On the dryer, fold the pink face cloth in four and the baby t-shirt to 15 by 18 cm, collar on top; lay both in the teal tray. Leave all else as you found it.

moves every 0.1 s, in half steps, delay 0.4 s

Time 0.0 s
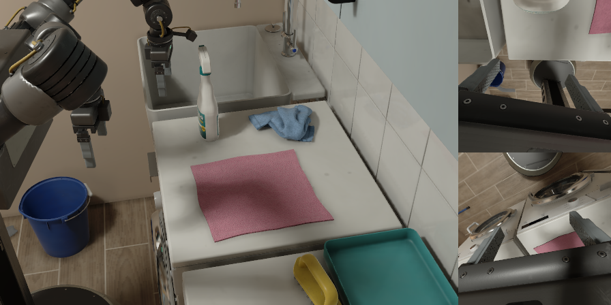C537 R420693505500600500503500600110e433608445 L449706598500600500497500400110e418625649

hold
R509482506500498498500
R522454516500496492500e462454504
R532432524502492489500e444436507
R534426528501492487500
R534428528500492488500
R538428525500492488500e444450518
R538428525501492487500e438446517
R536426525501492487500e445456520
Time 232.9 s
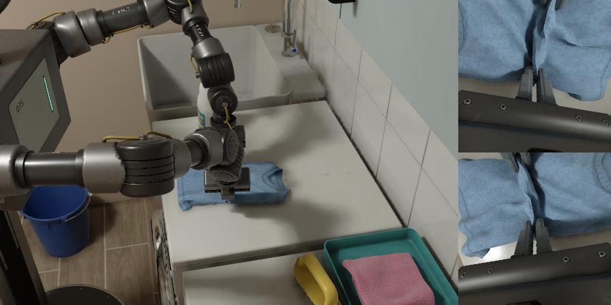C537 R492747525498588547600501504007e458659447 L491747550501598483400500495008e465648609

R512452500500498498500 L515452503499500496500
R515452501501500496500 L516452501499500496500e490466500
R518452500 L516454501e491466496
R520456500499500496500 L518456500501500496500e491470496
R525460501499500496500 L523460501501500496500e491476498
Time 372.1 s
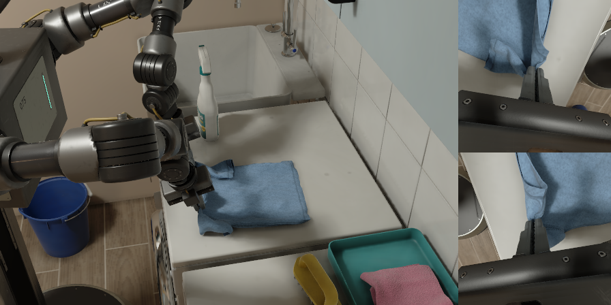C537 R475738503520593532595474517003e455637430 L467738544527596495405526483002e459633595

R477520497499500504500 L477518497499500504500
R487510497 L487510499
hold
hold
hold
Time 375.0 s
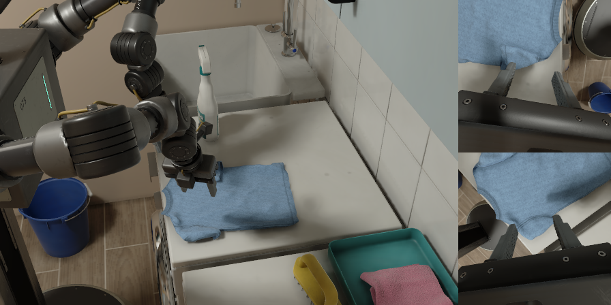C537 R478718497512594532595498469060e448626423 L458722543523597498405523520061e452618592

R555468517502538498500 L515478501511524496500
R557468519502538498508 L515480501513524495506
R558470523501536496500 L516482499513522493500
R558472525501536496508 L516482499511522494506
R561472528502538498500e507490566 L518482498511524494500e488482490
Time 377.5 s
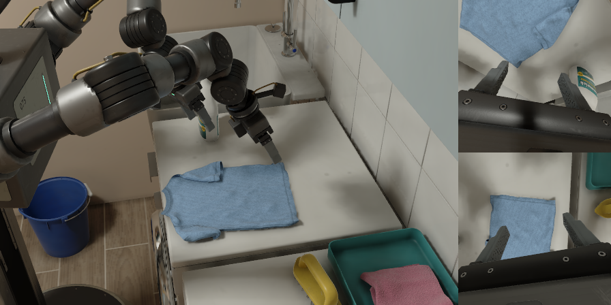C537 R516699509537591516541500409089e452622450 L478705548536593507446515583083e446608595

R458528503500470502494e498508472 L558510513501516506495
R457530509500468502500e500508480 L560520512499516506500
R454532516502468500495 L559528510499516506495
R453532520502468500500 L559534508499514504500
R452532526502468500494 L558538506499514504495
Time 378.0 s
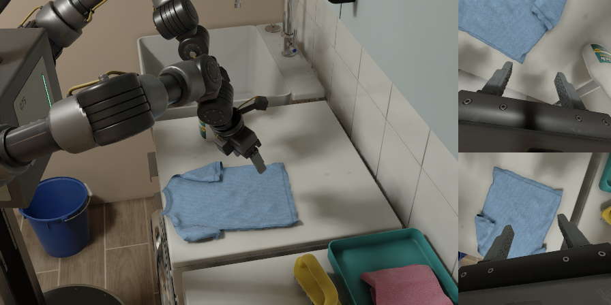C537 R506706506532591526564499423074e451624438 L493704555529596505460507591071e447612601

R455534530500468500500 L556542505499516506500
R460534533500468500494 L550544506499516506495e528552486
R466534534500468500500 L544544505499516506500e526554488
R474532534502470500497 L538542504499514504496e522550489
R485530536502474500500 L533538501499512504500e519544484
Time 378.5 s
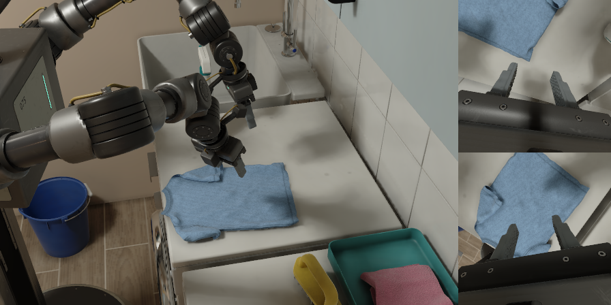C537 R494714510524591535583500444057e452627434 L508712557524597501473506596056e453621600

R494530538500478500497 L527536501498508502497e517542484
R498530547500482498500 L523534501500506502500e514540487
R497528556500486498500 L521536502500506502497e513540485
R498528562500486498500 L521536502
R499528564500486498495 L518536500500504502497
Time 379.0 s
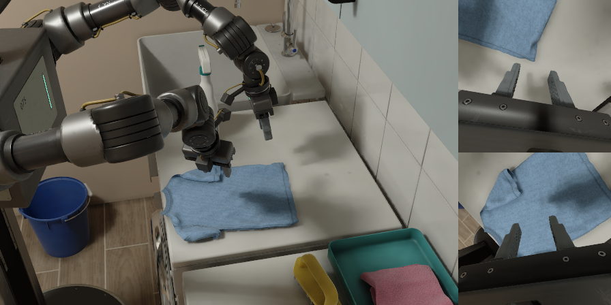C537 R486723519514590540595500468048e455633439 L519723558518598497485505599047e460634595

R500530559500486498500 L512534500500506502500
R499528555502486498500 L508534500e509538494
R498530547502486498500 L504532499500504500500
R498530541499488496500 L502534502
R500532529500492498500 L500532500
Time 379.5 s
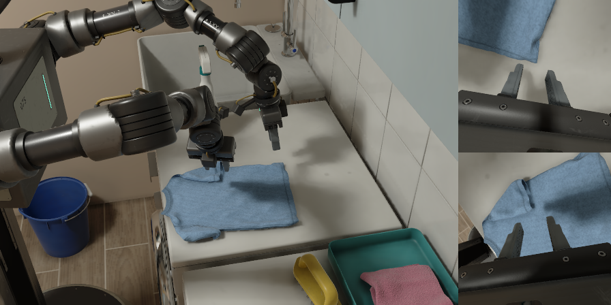C537 R486730534509591541598498483040e459639452 L525732558515599497490505599038e463644591

R500530520500496498497 L500528500
R500532512 L500528498
R500532510 L500526498
R501528506 L500522500
R501520504 L500516500
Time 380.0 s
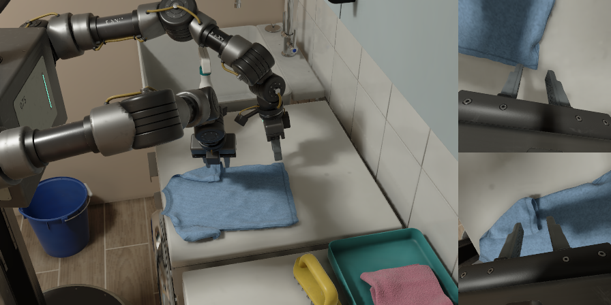C537 R486738545506591542600497494040e461646464 L526741558514599496493505600038e464651589

R500510502 L498508500
R498504500
hold
hold
hold
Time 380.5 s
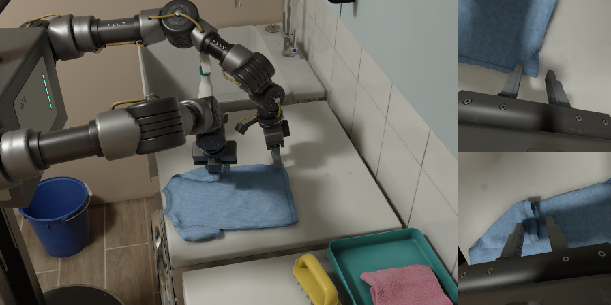C537 R486746548506591542600496494037e461652468 L526747558514599496493505600038e465656589

R500506500 L500506500
R500510500 L500510500
R500510500 L500510500
R500504502 L502506500
R500502502 L500504500
R500502502
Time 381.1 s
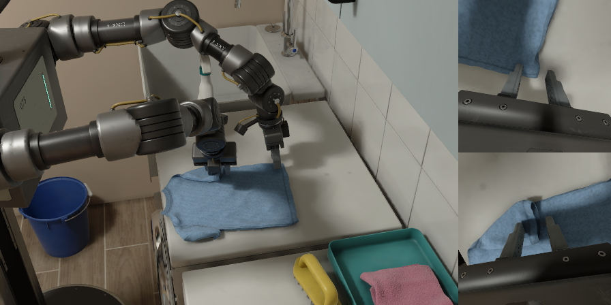C537 R486747548506591542600496494037e461652468 L526748558515599496493505600038e465656589

L500502500
R498502500500500500493 L500504498498500500491
R496502501 L501504496
R494502501500500500486 L501500494500500500484
R492502500 L500500492
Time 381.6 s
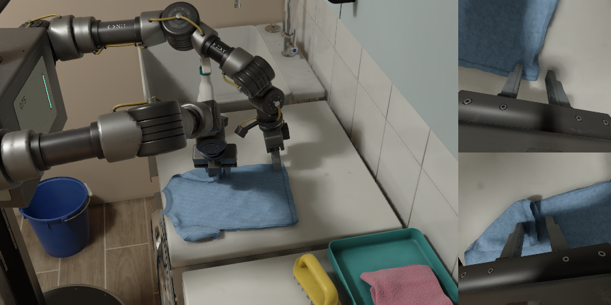C537 R486748548506591542600496494037e461654468 L526749558515599496493505600038e465657589

R492502500500500500490 L500502492500500500490
R490502500500500500490 L502502489500500500490
R492502502500500500493 L502502489500500500494
R490502502500500500494 L502502489500500500494
R490504500 L500502492
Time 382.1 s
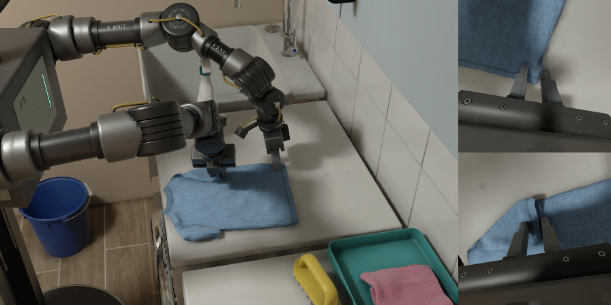C537 R485748548506591542600496494023e461654468 L526750557514599496493505600022e465658588

L501502494500500500495
R498502500
hold
hold
R500504500
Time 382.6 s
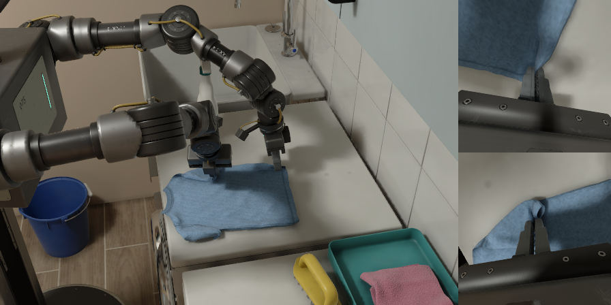C537 R483749549506591542600496494004e461654468 L527750554514599496493505600003e465658585

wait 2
R500496498500502502500 L500498498502500500500
R499490496500506502500 L500494498
R499482494501508504500 L501488494504500499500
R497476495501508504500 L501482494506500499500
R497474495501510504500 L498478492506500499500
R499476494501510504500 L498480492506500499500
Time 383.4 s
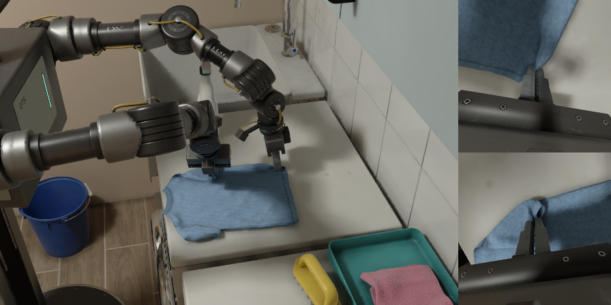C537 R482748548506590542600497493004e461653468 L527749554515599496493505600002e465658585

R499480494498508502500 L499484494
R499484496498504502500 L501490496
R500492500500502502500 L500494498502500500500
R500498500
hold
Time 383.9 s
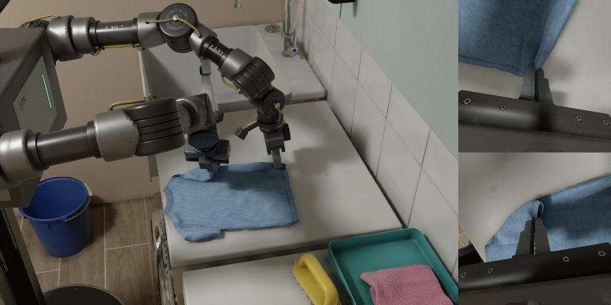C537 R482742547507590542599500485004e461650465 L527745552516599501493501600002e465655582

hold
R500492498500504500500 L499496496
R497484495500508498500 L500492492
R496478489500510498500 L501488487
R493476485500512500500 L500488488
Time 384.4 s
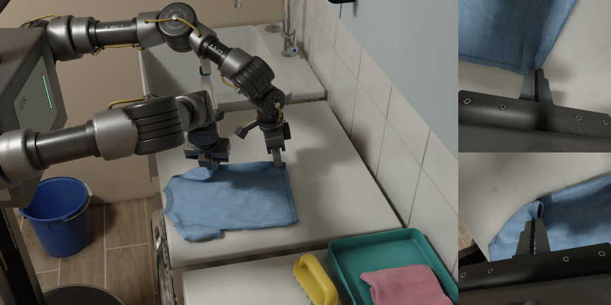C537 R482741546506591542599501483004e461649464 L527744552516599502493500600002e465654581

R495476485500514500500 L499488486500500498500
R495480485500514500500 L501490485
R494486483500516500500 L501492485
R494488481500516500500 L501496485
R495492476500518500500 L501498485502502500500
